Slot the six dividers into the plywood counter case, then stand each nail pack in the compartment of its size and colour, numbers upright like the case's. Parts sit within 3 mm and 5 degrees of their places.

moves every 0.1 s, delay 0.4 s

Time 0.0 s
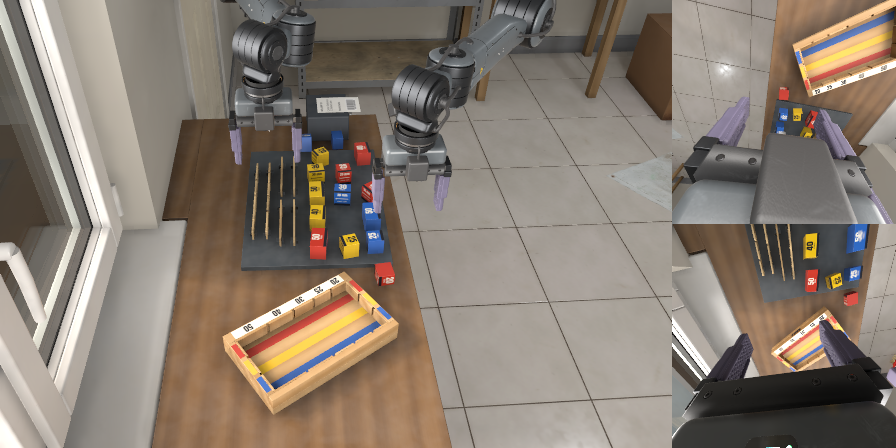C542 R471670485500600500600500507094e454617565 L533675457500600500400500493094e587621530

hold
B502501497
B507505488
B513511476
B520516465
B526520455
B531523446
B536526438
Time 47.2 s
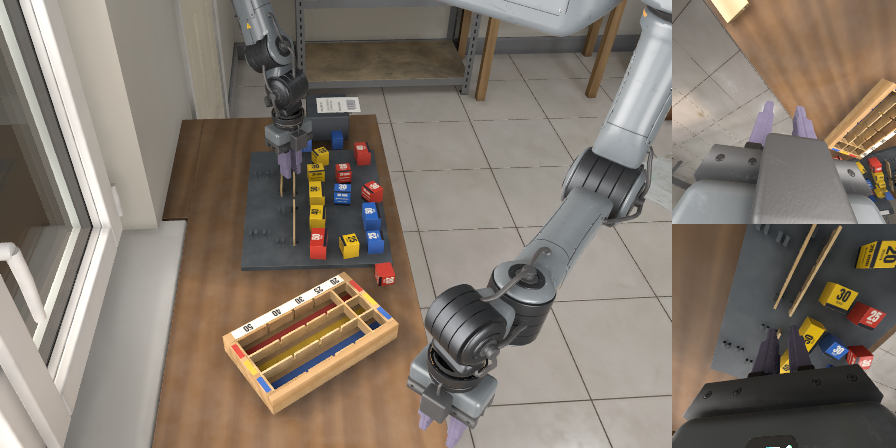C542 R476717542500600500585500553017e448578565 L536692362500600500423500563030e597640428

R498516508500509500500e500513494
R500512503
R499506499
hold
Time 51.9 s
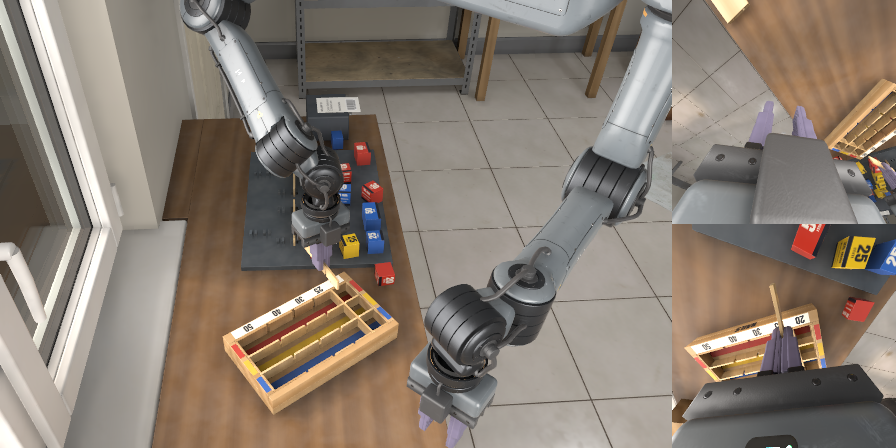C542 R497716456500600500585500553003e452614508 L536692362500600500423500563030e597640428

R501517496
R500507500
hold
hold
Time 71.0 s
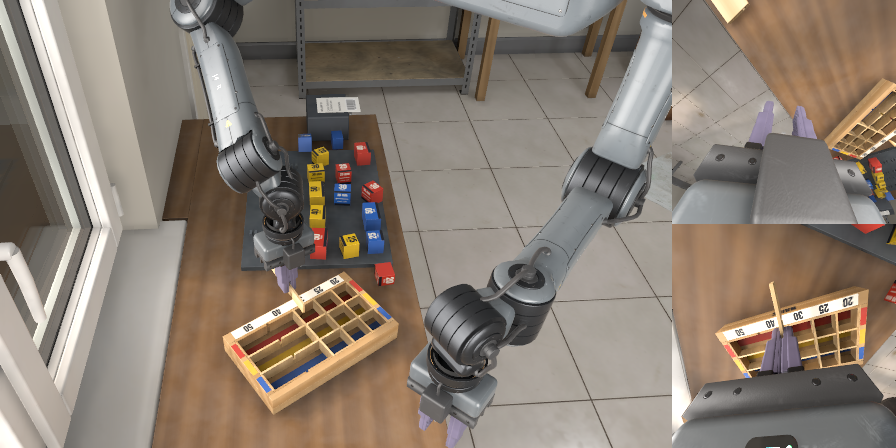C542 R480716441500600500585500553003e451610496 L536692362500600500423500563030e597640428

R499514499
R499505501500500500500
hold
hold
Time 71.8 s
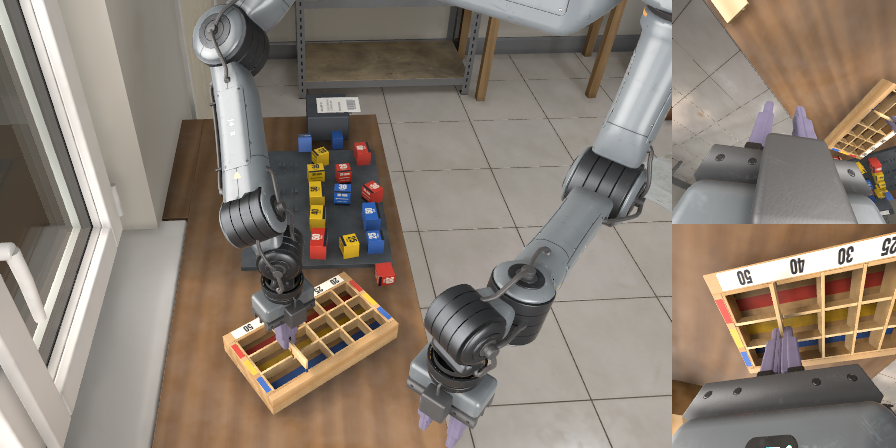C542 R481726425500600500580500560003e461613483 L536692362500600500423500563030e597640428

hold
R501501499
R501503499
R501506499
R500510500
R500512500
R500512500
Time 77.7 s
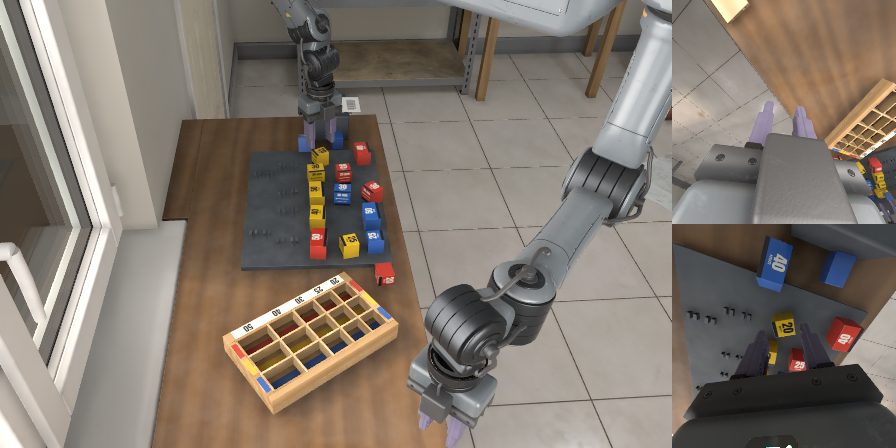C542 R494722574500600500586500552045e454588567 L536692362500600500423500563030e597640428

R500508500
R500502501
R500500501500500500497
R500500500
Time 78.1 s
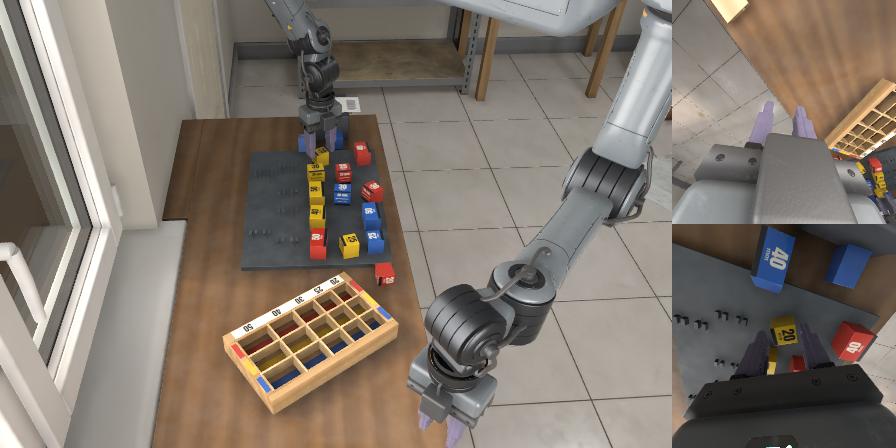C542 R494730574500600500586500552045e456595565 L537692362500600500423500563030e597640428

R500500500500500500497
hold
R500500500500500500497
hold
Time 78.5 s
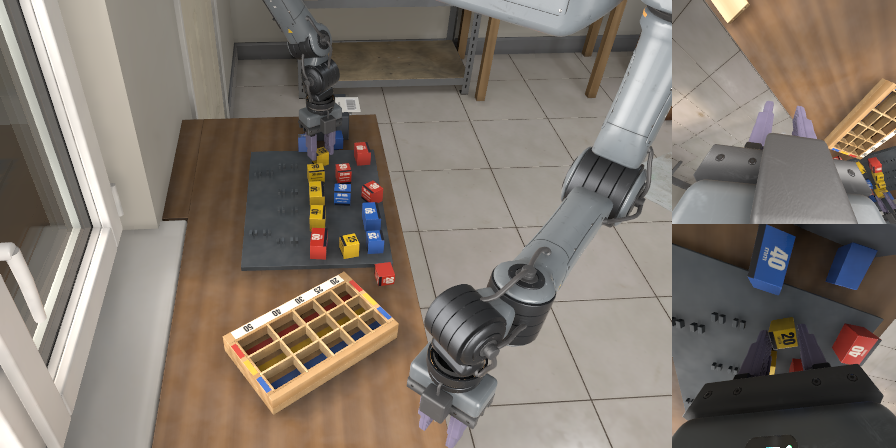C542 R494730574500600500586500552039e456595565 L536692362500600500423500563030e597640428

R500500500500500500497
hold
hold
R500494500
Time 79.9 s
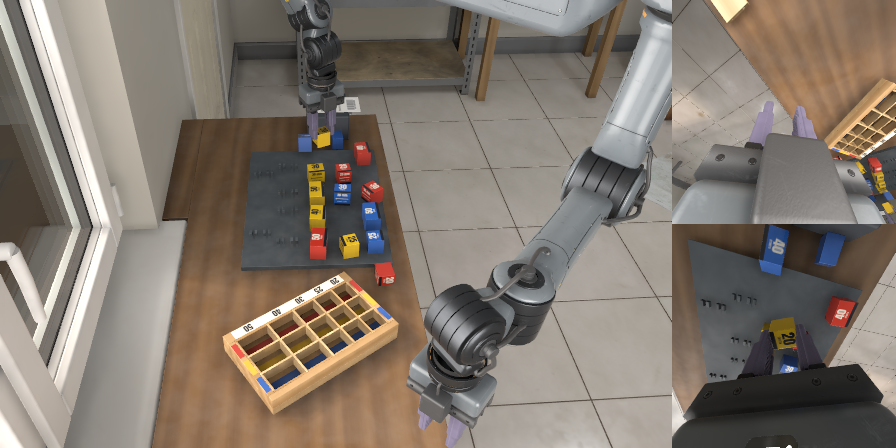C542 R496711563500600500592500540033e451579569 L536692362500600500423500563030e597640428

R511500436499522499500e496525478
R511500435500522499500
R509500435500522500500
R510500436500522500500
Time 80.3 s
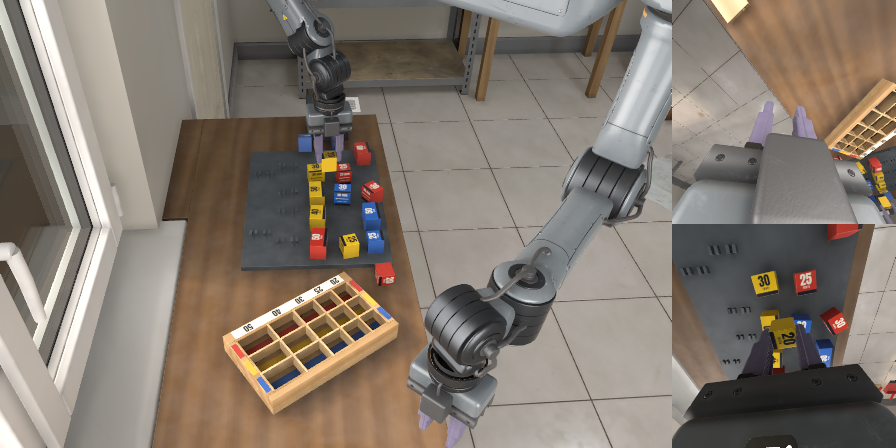C542 R500711535500600500600500508033e450586564 L536692362500600500423500563030e597640428

R511500437500522500500
R510500436500522500500
R510500436501522500500e518542456
R510500437501522499500e523540452
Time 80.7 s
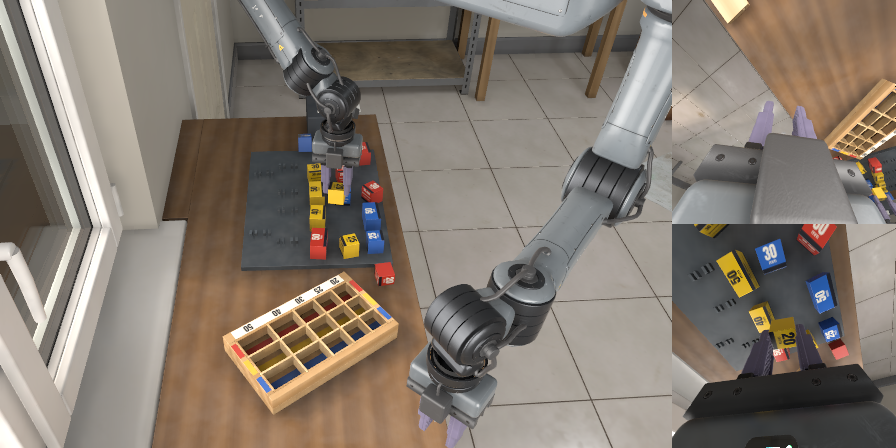C542 R505711506500600499597500475033e450600551 L536692362500600500423500563030e597640428

R510500436500522500500e526536452
R510500439501522500500e528531452
R510502443501521500500e528523453
R507509456500516500500
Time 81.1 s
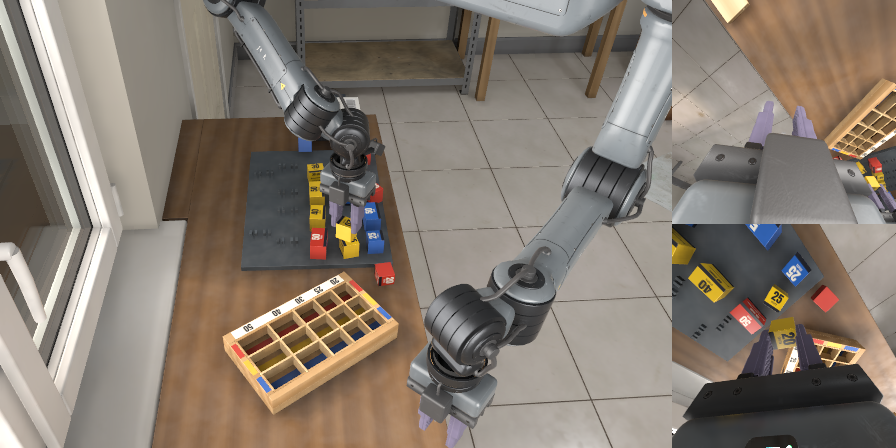C542 R509711477500600499583499444033e458618532 L536692362500600500423500563030e597640428

R504515471500510500500
R501515487500505500500
R500511496
R500506501
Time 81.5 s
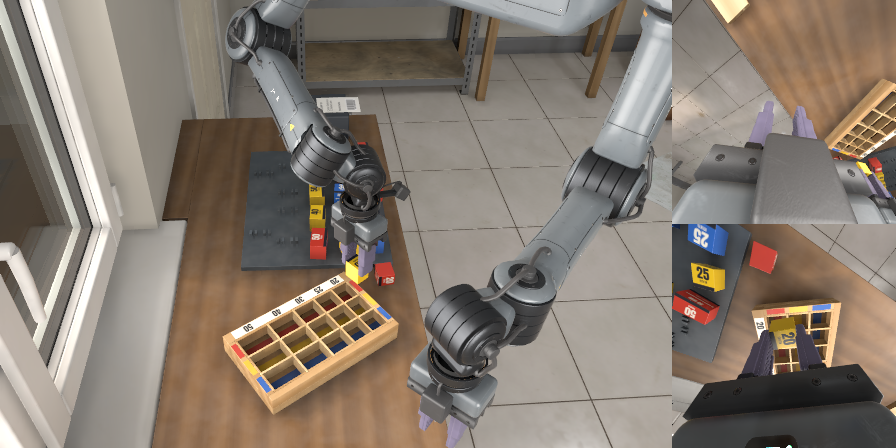C542 R513712453500600500563500422033e469628513 L537692362500600500423500563030e597640428

hold
hold
hold
hold
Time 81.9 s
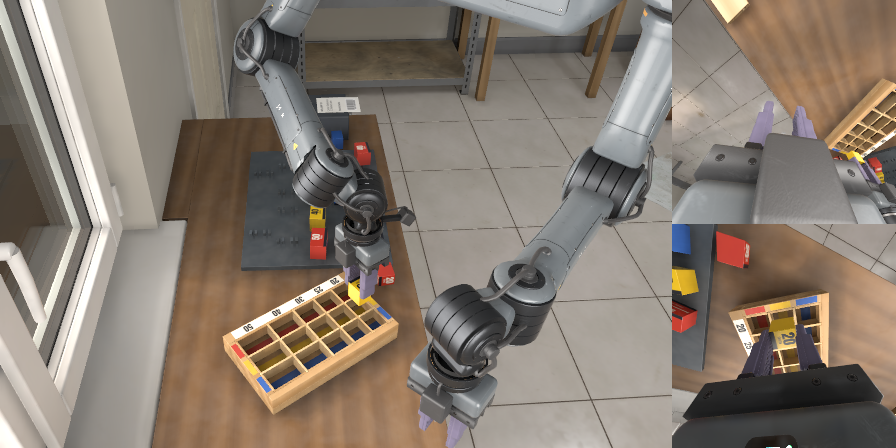C542 R514717449500600500559500419033e471630511 L536692362500600500423500563030e597640428

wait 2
R500501500
R500504500
R500510500
R500516499
R500519499
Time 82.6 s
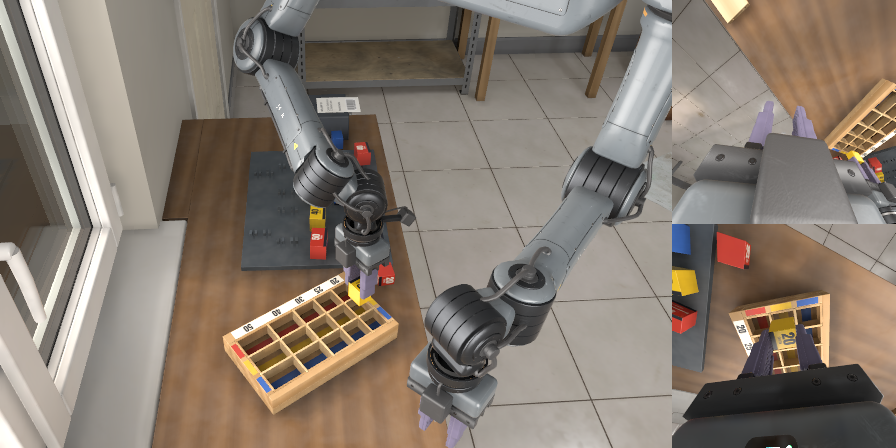C542 R514718449500600500559500420033e471629511 L536692362500600500423500563030e597640428

R500519500
R501514500
R501509500
hold
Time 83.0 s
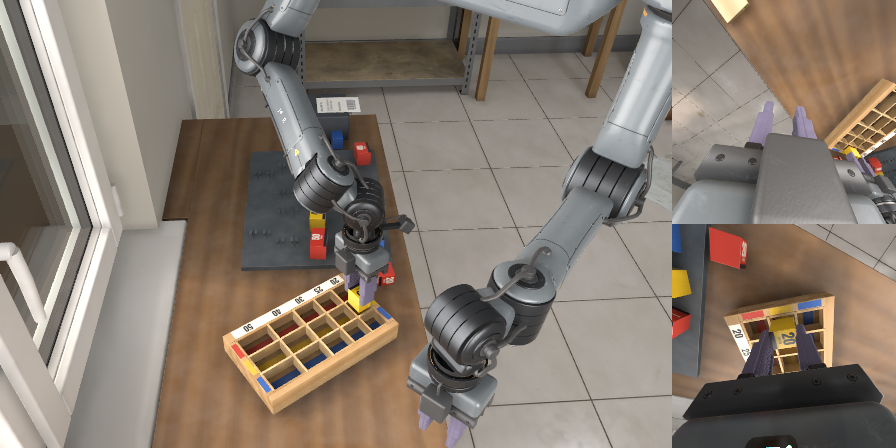C542 R514724449500600500559500420033e472630510 L536692362500600500423500563030e597640428

R500501500500500501505
hold
R500500500500500500500
hold
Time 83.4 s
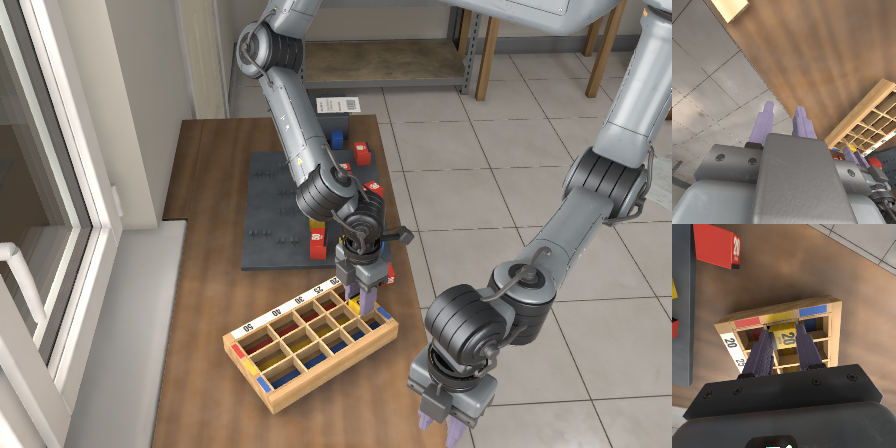C542 R514729449500600500559500420033e473630510 L537692362500600500423500563030e597640428

hold
hold
R500493500
R500485500e495498501
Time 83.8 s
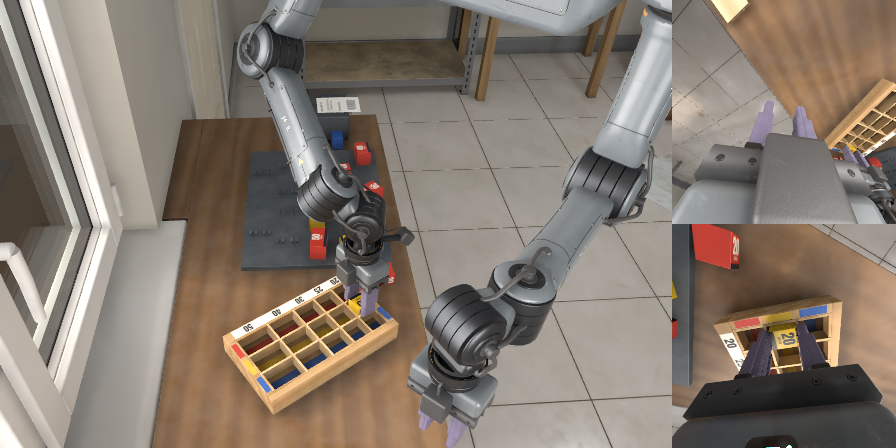C542 R514729449500600500559500420038e473630510 L536692362500600500423500563030e597640428

R499477502
R498473507500501500507
R496481522500503500500
R492493539501504500500
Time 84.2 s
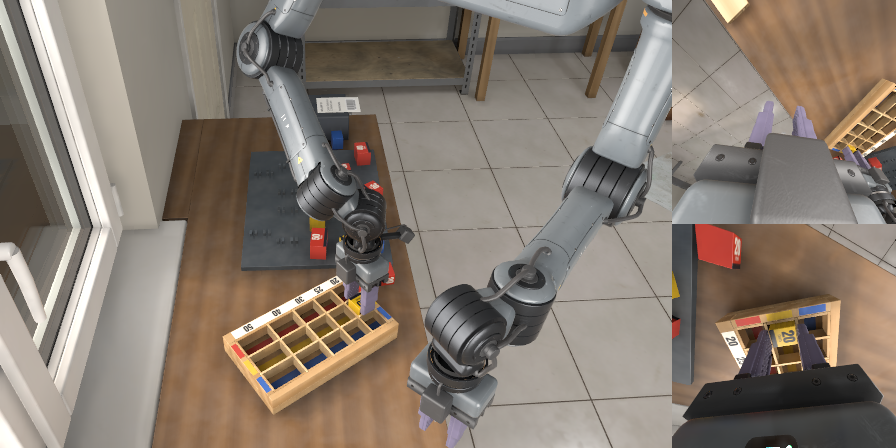C542 R514726449500600500559500420038e472630510 L537692362500600500423500563030e597640428

R489499553501506500500
R487500561500508500500e477476551
R487500564500508500500e476469551
R487500564500508500500e479466550
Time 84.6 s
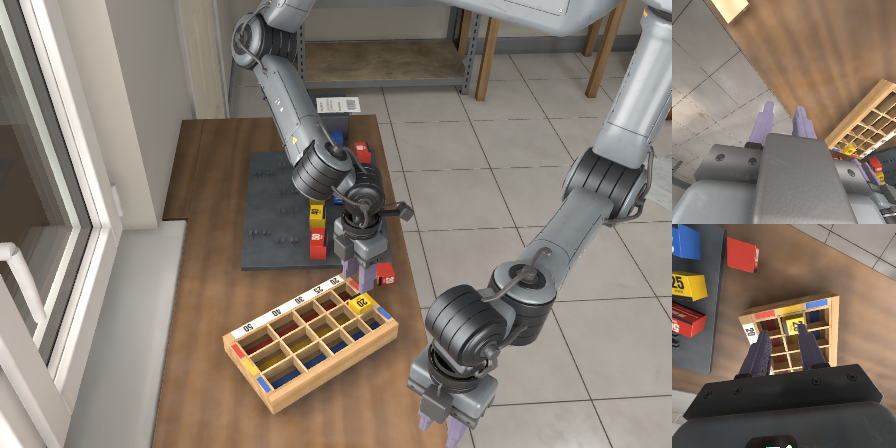C542 R512718459500600500556500417045e468628520 L537692362500600500423500563030e597640428

R487500563500508499500e483463547
R487500563500508500500e486461542
R487500563499508500500
R487500563499508500500
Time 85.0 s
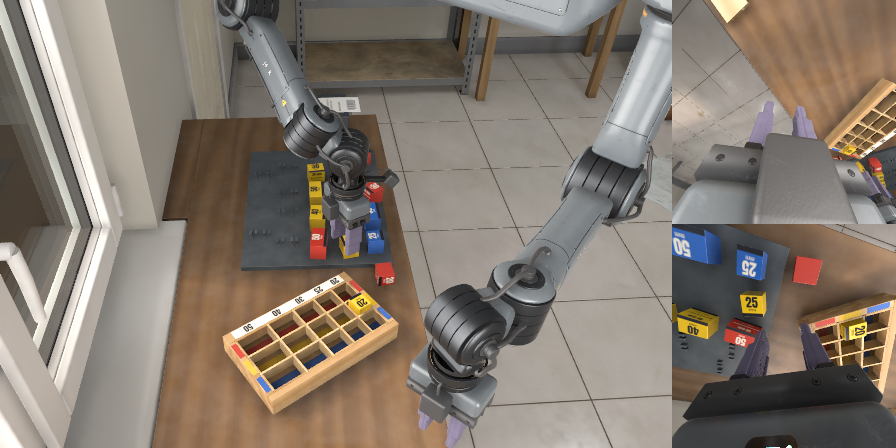C542 R506717486500600500546500411045e459616542 L536692362500600500423500563030e597640428

R486500563500508500500
R486500563500508500500
R486501563499508500500
R487501562500507500500
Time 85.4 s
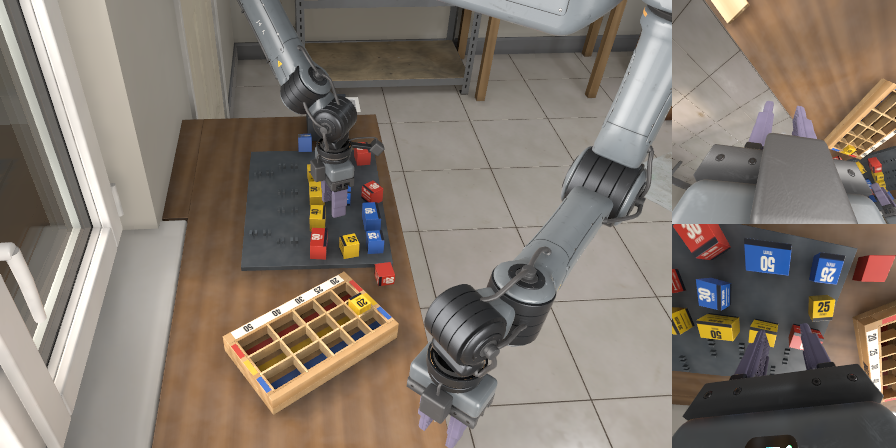C542 R500717515500600500535500406045e454599559 L536692362500600500423500563030e597640428

R489501555500507500500
R490502546500506500500
R494508529500503500500
R497512513500502500500
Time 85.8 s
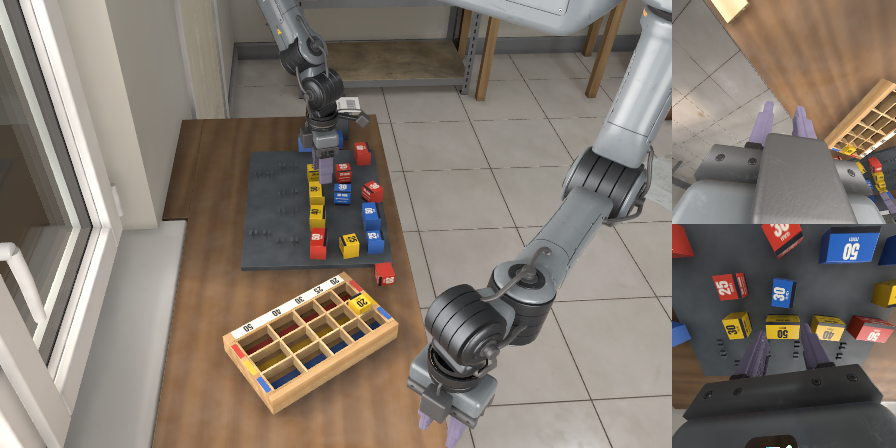C542 R494718543500600500523500403045e454586568 L536692362500600500423500563030e597640428

R500509502
R500503501
hold
R500500500
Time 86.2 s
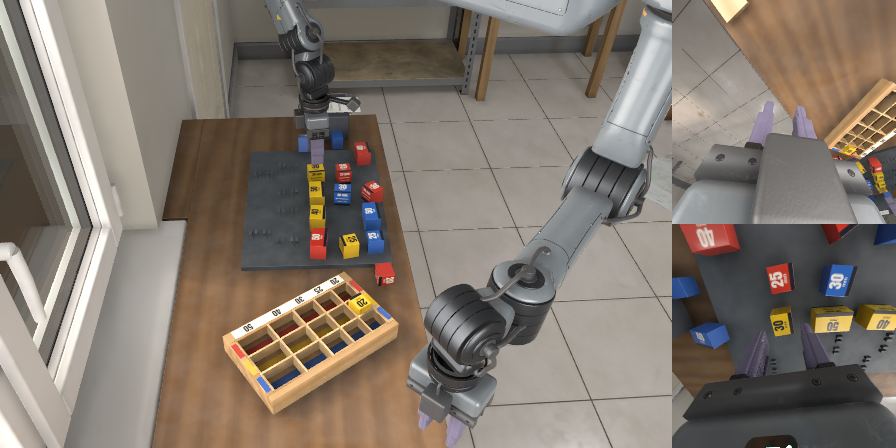C542 R491721557501600500517500401045e455584570 L536692362500600500423500563030e597640428

hold
hold
hold
R500504499
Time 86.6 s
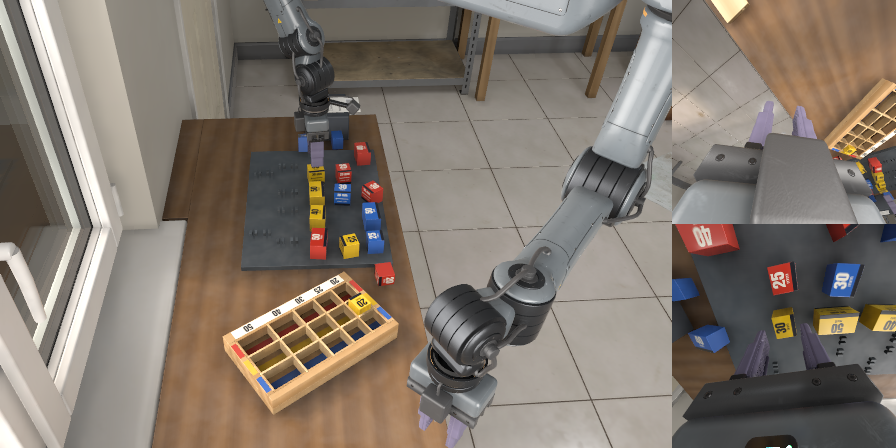C542 R491721557500600500517500401045e455585570 L536692362500600500423500563030e597640428

R501510499
R501517499500500501500
R500521500500499501497e504519493
R500516500e502514494
R499508499500500500500
R500503501
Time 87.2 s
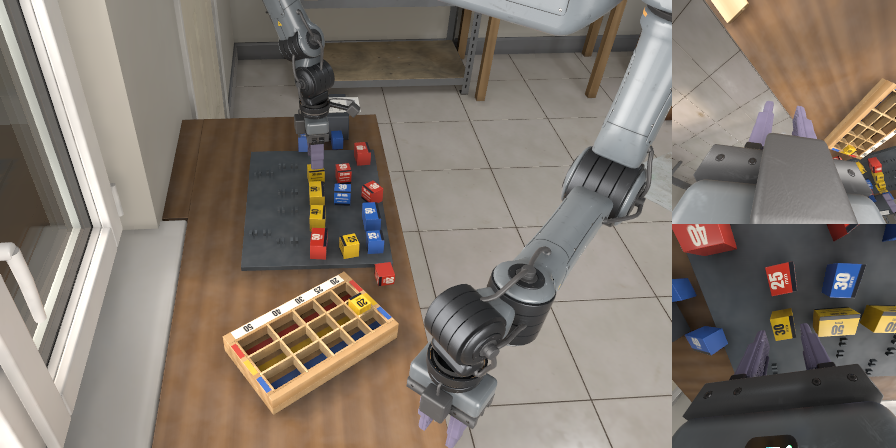C542 R491724556500600500517500401045e456589569 L536692362500600500423500563030e597640428

hold
R500500500500500500497
hold
R500500500500500500497
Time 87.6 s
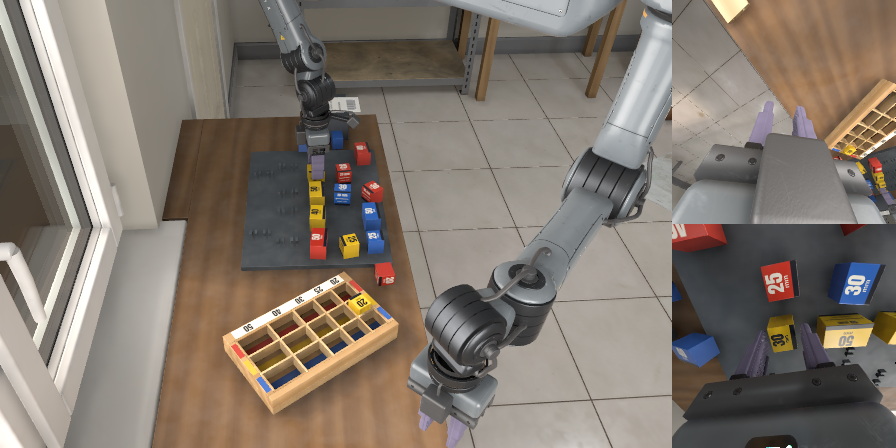C542 R491730557500600500518500402043e457593568 L536692362500600500423500563030e597640428

hold
R500500500500500500497
hold
R500500500500500500497
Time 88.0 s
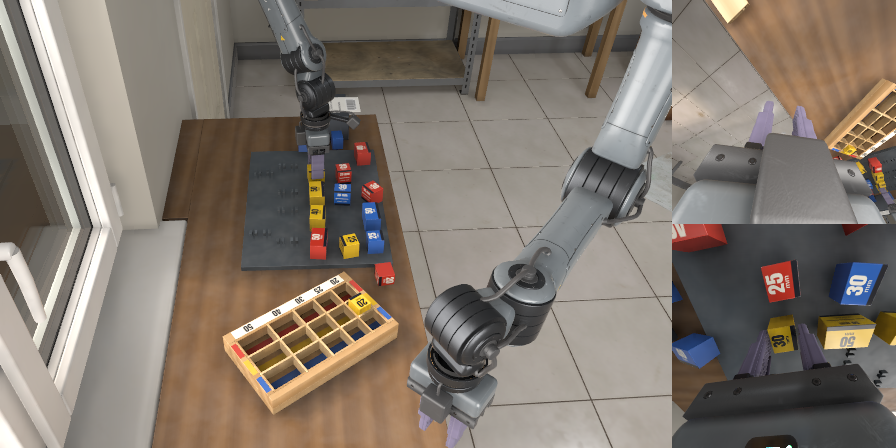C542 R491730557500600500518500402036e457593568 L536692362500600500423500563030e597640428

hold
R500499500
R500493500
R500485500
R499471500
R499460499500499500500
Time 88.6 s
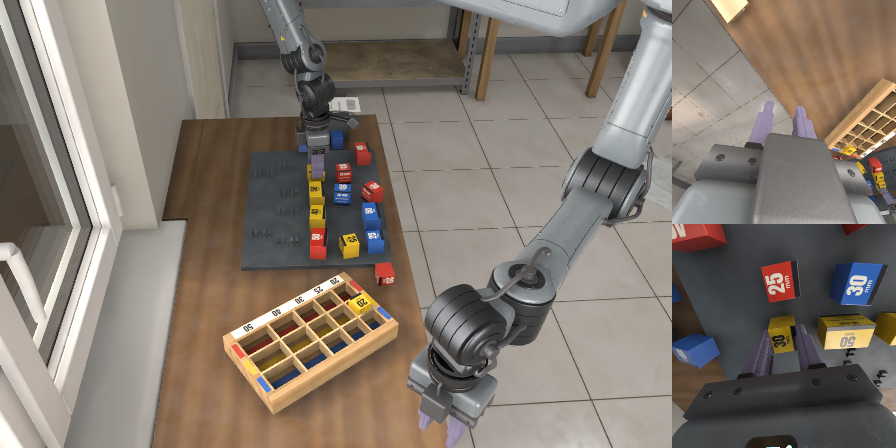C542 R491731557500600500518500402033e457593568 L536692362500600500423500563030e597640428

R500463493500493500500
R501472484500486500500
R502485472500477500500
R502495463500468500500
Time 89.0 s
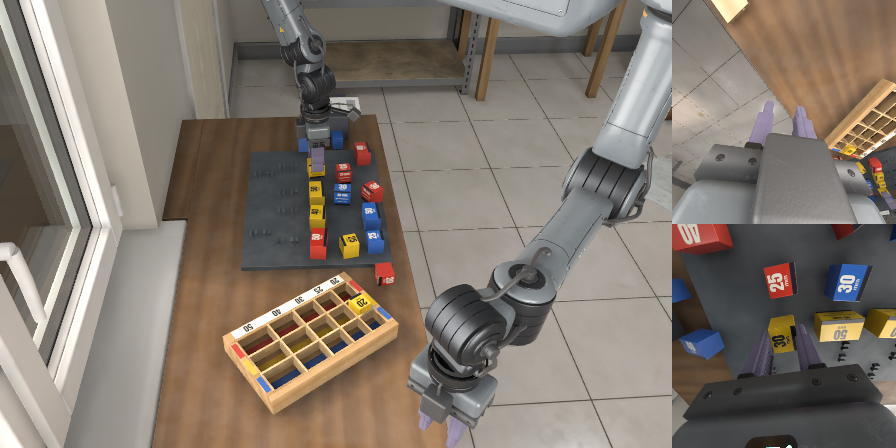C542 R491721556500600500518500402033e454583570 L537692362500600500423500563030e597640428

R502500457500464500500
R502501457500463500500
R502500457500463499500
R502500457500463499500
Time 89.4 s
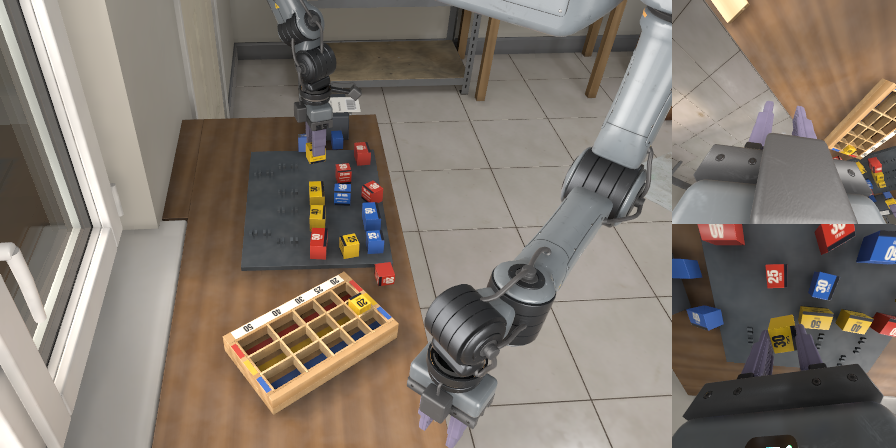C542 R492711547499600500544500410033e452578569 L536692362500600500423500563030e597640428

R502500456500463500500
R502500456500463500500e495521479
R502500457500463500500e495521476
R501500457500463500500e496522473
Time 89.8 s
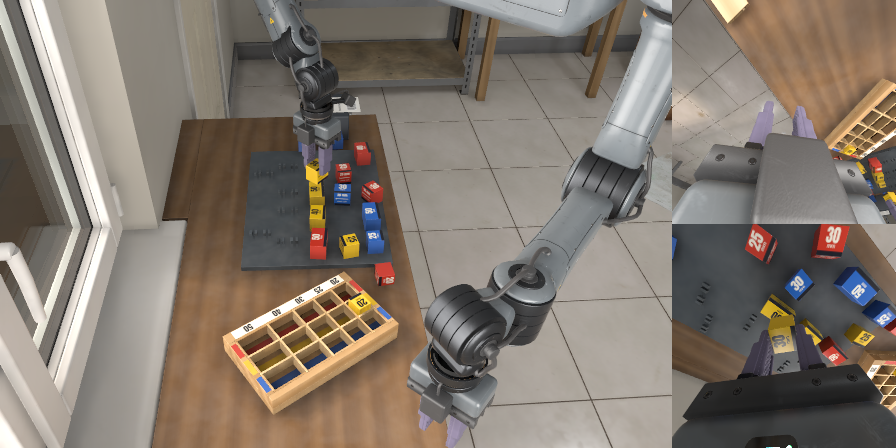C542 R493711528500600500586500448033e451586565 L537692362500600500423500563030e597640428

R502500457500463500500e496523470
R502500456500463500500
R502500457500463500500
R502499457500463500500
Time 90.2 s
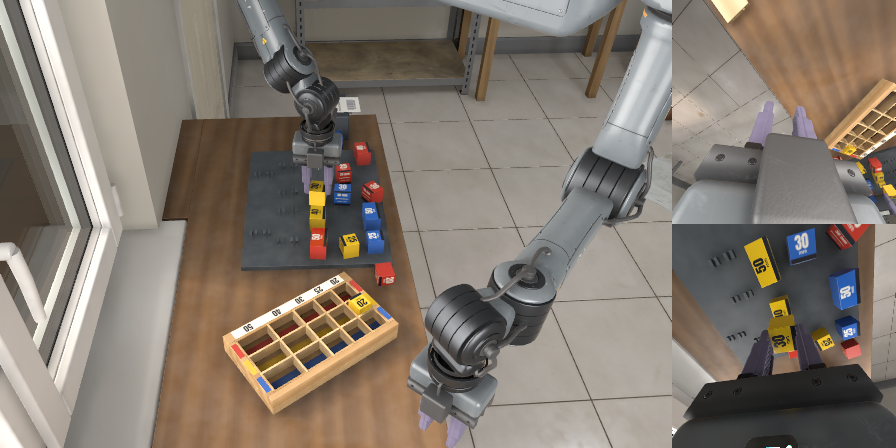C542 R494711509500600500600500504033e449595554 L536692362500600500423500563030e597640428

R502500457500463500500
R502500457500463500500
R502500457500463500500e500510454
R502500457500463500500e500507452
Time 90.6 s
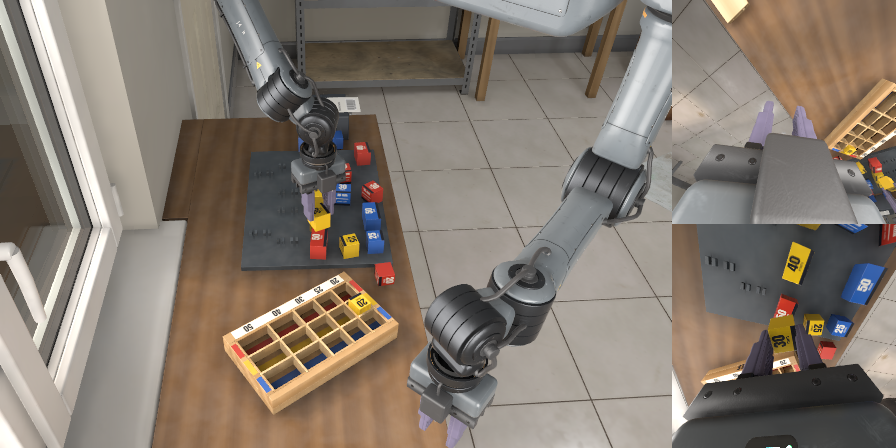C542 R494711489500600500582500558033e448605539 L536692362500600500423500563030e597640428

R502499457500463500500e502505453
R503499457500462500500
R502499457500463500500
R502500457500463500500
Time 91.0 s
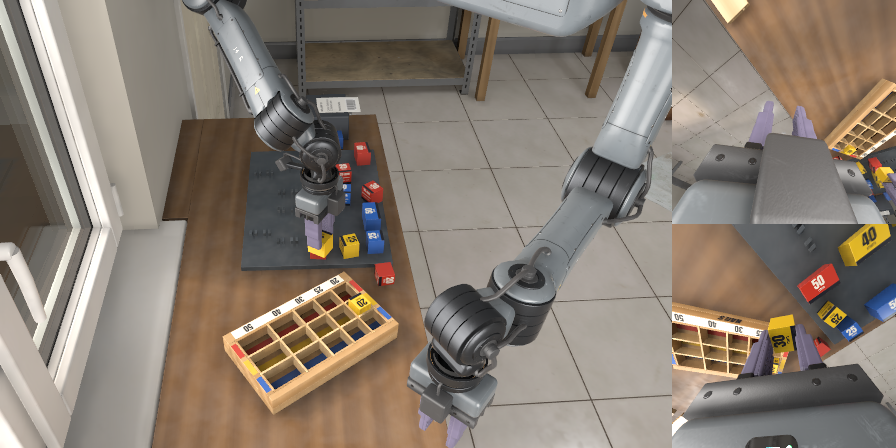C542 R495711470500600500537500593033e448610519 L536692362500600500423500563030e597640428

R502501460500465500500
R502504465500469500500
R501511475500478500500
R500518486499488500500
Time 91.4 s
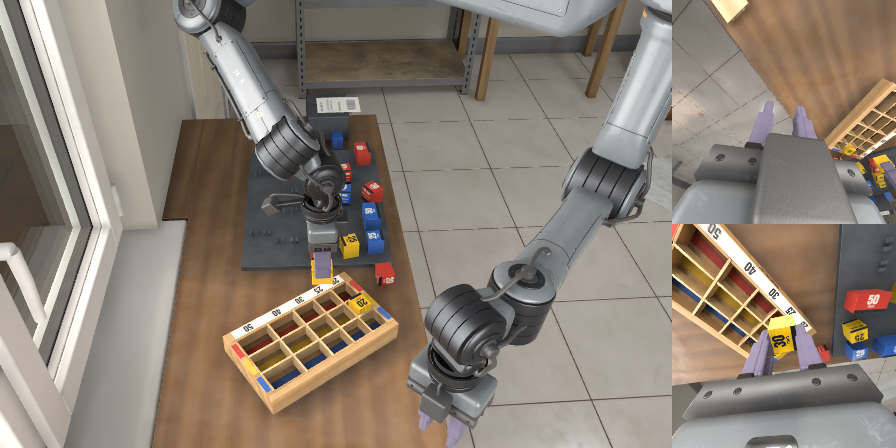C542 R496711451501600500480500598033e450610499 L536692362500600500423500563030e597640428

R500515495499495500500
R500507500
R500502500
hold
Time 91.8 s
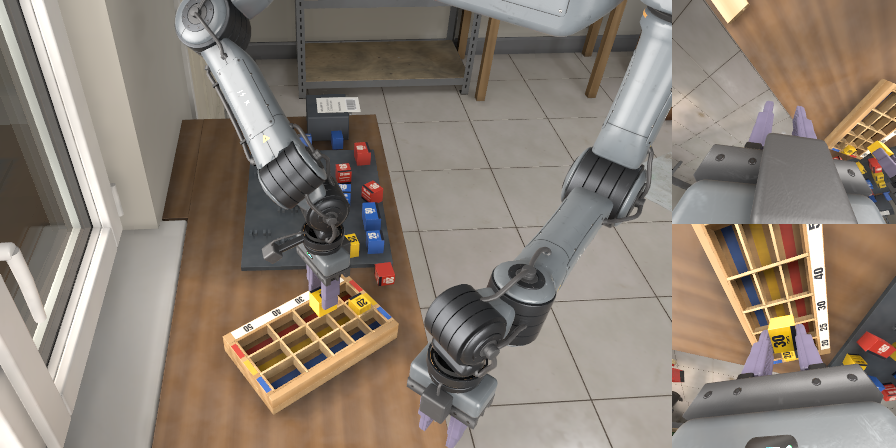C542 R497714437500600501442500582033e455610488 L536692362500600500423500563030e597640428

hold
hold
hold
hold
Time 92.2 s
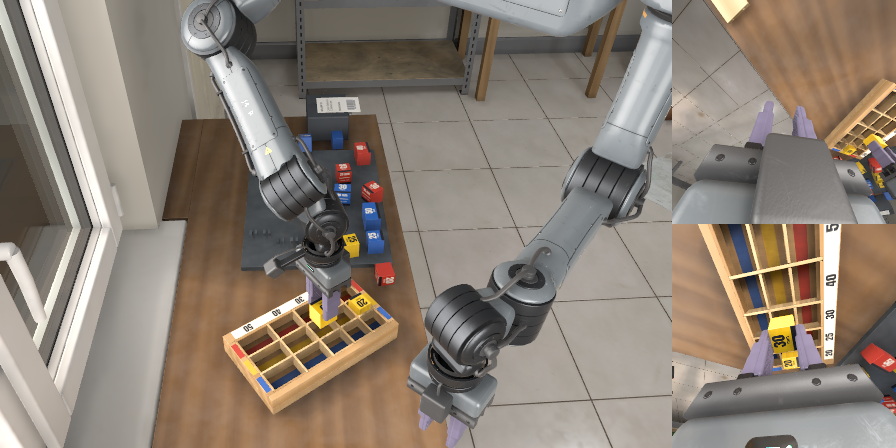C542 R497718437500600500440500580033e455611487 L536692362500600500423500563030e597640428

hold
R500501500
R499504500
R500510500
R500516500
R500519499
R500519499
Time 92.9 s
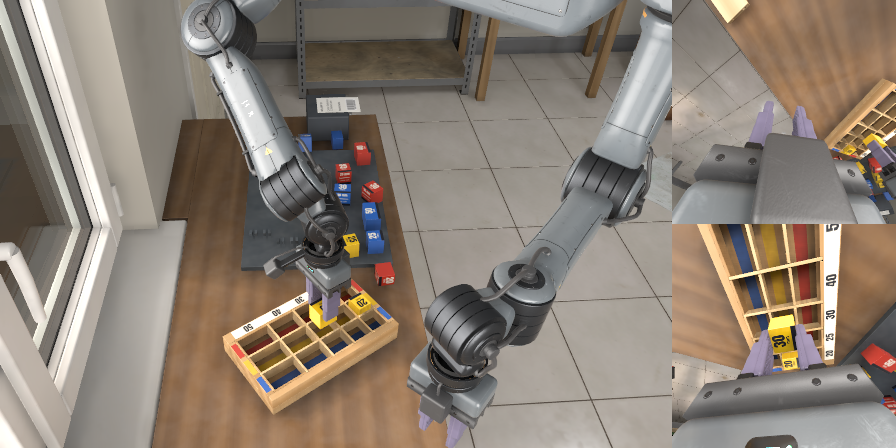C542 R497719437500600500440500580033e456611487 L536692362500600500423500563030e597640428

R500514500
R501509500
hold
R500501500500500500505
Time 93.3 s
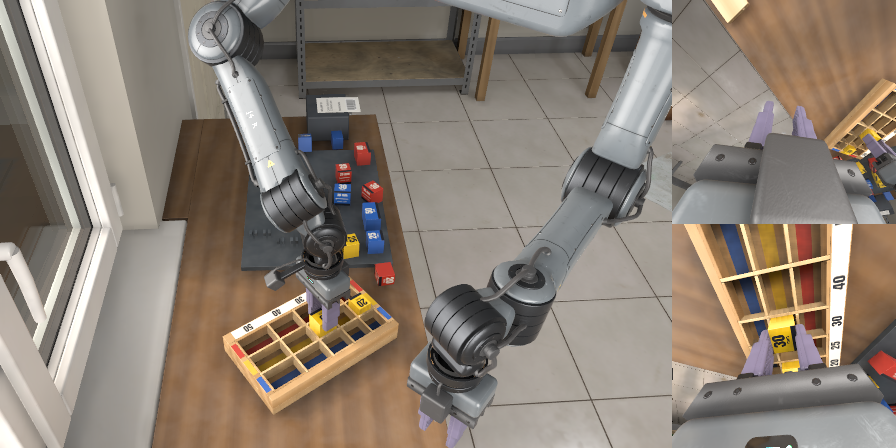C542 R497727436500600500440500580033e459614486 L536692362500600500423500563030e597640428

hold
hold
hold
hold
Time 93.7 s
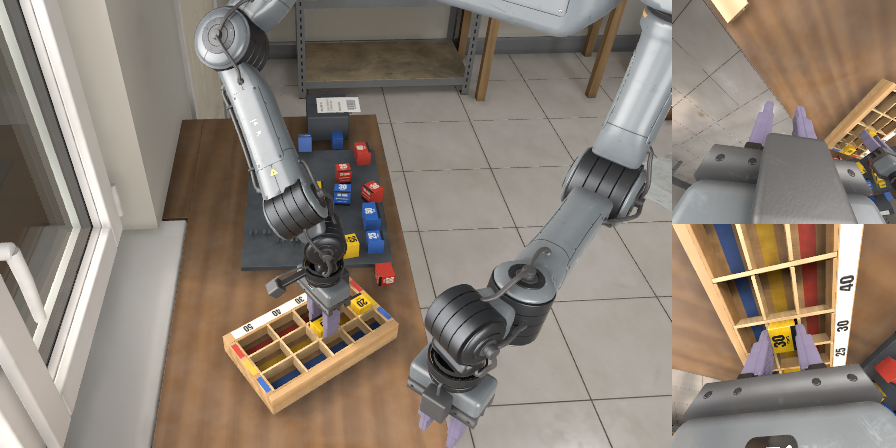C542 R497729437500600500440500580033e460615486 L536692362500600500423500563030e597640428

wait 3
R500493500
R500485500
R499477501500502500500e489489502
R499473505500504500507
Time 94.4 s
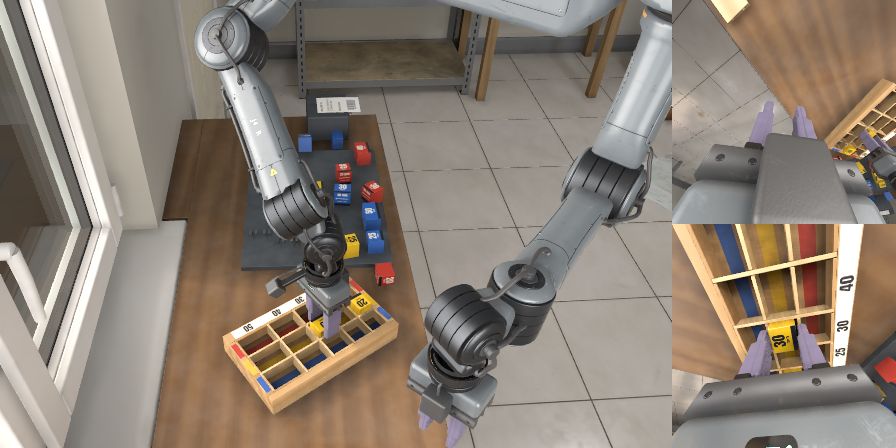C542 R497729437500600500440500580038e460615486 L536692362500600500423500563030e597640428

R499481516500512500500
R499492527501522500500
R499499538501530500500
R498501543500535500500
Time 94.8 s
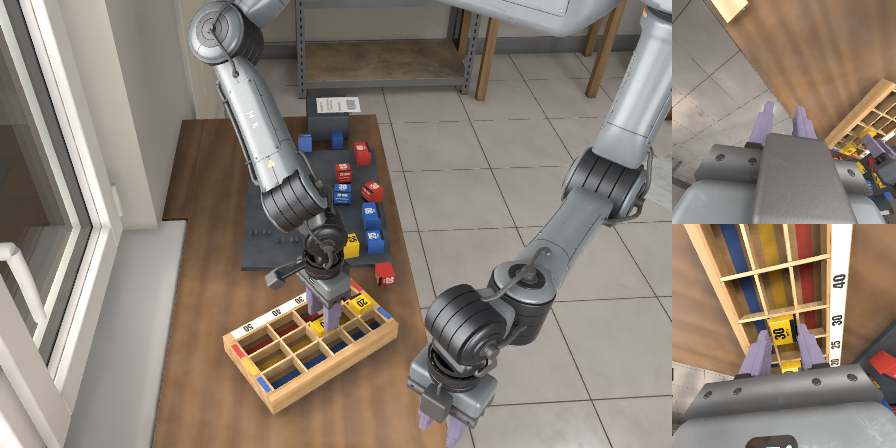C542 R497721437500600500442500581038e456611488 L536692362500600500423500563030e597640428

R498501546500537500500
R498500546500538500500
R498500546500538500500
R498500546500537500500
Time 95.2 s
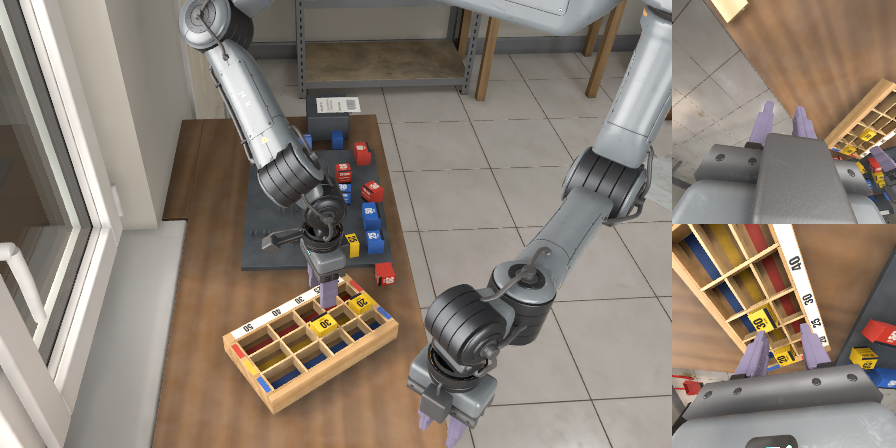C542 R496717450500600500475500597045e452613504 L537692362500600500423500563030e597640428

R498500546500537500500e497490543
R498501545500537500500
R498501545500537500500
R498500546500537499500
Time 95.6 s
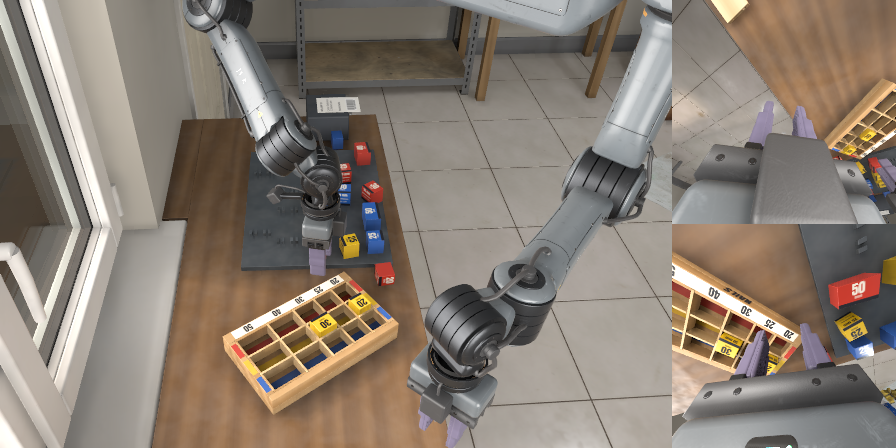C542 R495717471500600500533500594045e450612525 L536692362500600500423500563030e597640428

R498500546500537499500
R497500545500537500500
R498500542500534500500
R499501537500530500500
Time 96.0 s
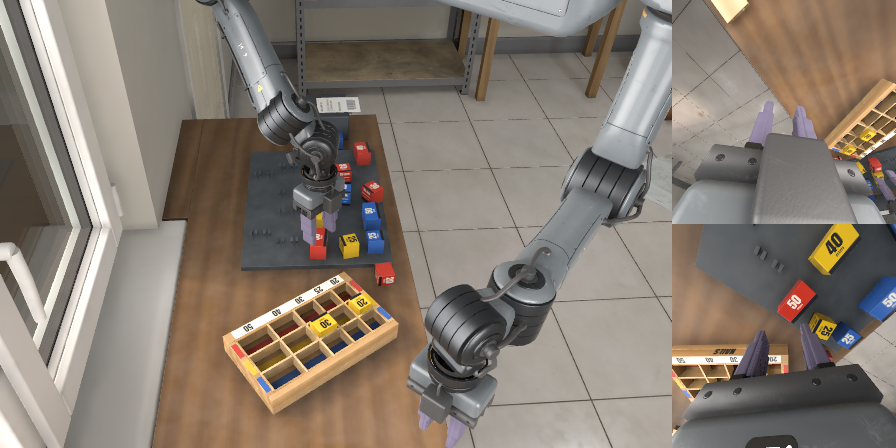C542 R494718491500600500579500561045e450605544 L536692362500600500423500563030e597640428

R499507524500521500500
R500513512500511500500
R501511504
hold
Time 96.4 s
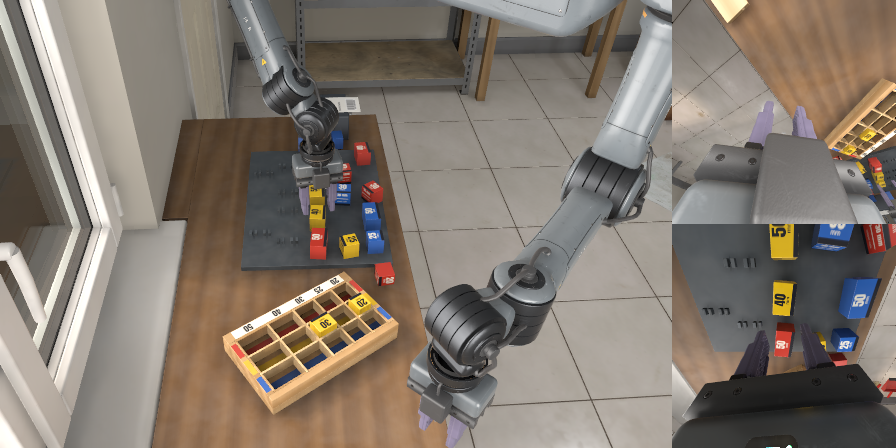C542 R493718510501600500599499511045e452597557 L536692362500600500423500563030e597640428

R499501500
hold
hold
hold
